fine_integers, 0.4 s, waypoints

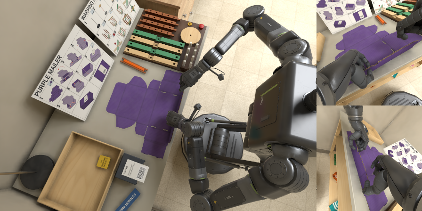R 373 -110 86, 13 17 -98, 60 77 21, 28, tips 16 17 107, 16 76 107, 6 43 74, -10 41 66, -22 39 59. L 384 39 39, -8 -34 -94, -99 11 4, 0, tips 18 -35 106, 20 -50 107, 7 -43 69, -10 -40 62, -21 -40 56. Base. Camera 400 316 999, 9 -30 -95, -95 -30 0
37330,-11009,8599,9971,28853,3125,2790,1592,1690,10656,1612,7613,10750,611,4347,7440,-1002,4064,6586,-2152,3900,5914,38410,3892,3896,18986,-21078,2892,0,1806,-3532,10550,1955,-5014,10689,662,-4349,6917,-965,-4049,6193,-2064,-3985,5555,0,0,0

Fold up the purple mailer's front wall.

37388,-11024,8568,9975,28860,3135,2828,1544,1696,10647,1583,7690,10724,612,4348,7450,-1009,4095,6605,-2131,3898,5912,39119,3996,3164,18738,-20313,1405,0,2078,-5505,9356,2380,-3219,9290,667,-4353,6436,-969,-4097,5808,-2100,-4063,5233,-5,-14,3
